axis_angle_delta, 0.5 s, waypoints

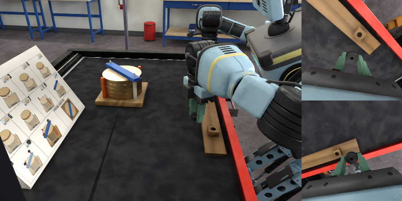R 358 -124 112, 0 -2 -100, -3 -100 2, 35. L 389 284 95, -3 1 -100, -53 85 2, 35. Base. Camera 409 950 528, 17 -85 -50, -98 -19 -1

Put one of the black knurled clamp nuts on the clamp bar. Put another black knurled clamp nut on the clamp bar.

right position: 0.0 0.0 1.3; rotation: 0.00 0.00 -1.00 1.5; gripper: 0.0
left position: 11.4 -8.2 5.9; rotation: 0.00 -0.03 1.00 35.4; gripper: 0.0
base: 0.0 0.0 0.0
